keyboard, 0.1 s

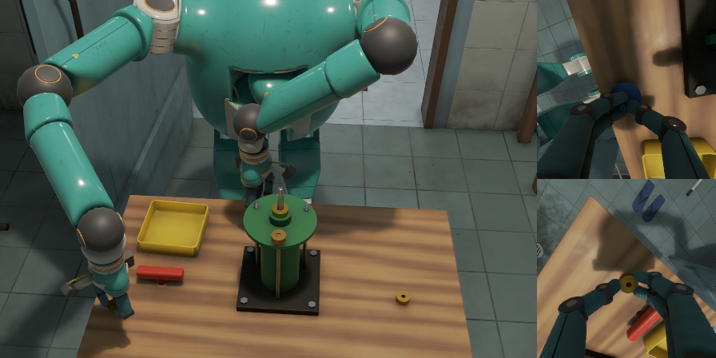R -288 991 747, -9 99 13, -62 -16 77, 15, tips 0 -15 144, 12 17 146, -12 16 145. L -26 996 1021, 4 99 10, -37 11 -92, 0, tips 0 8 145, 12 -7 146, -12 -7 146. Base. Camera 1049, 0 67 74, 100 1 0

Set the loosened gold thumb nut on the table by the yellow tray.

R> a1 f9 s1 x15 L> f5
